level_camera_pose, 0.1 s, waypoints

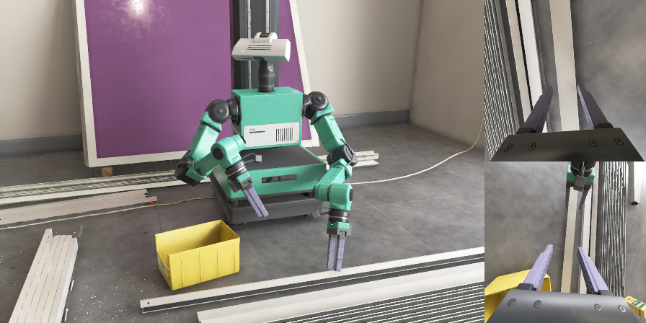R 51 588 1260, 50 83 -25, 22 -40 -89, 50. L 274 752 1209, -15 88 -44, -22 41 89, 50. Camera 791, -1 31 95, 100 2 0
R513647565550583475522460411050 L569688552485588456478541589050

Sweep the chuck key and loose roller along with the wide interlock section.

R516649565550583475523459412050 L569684554485588456478541589050
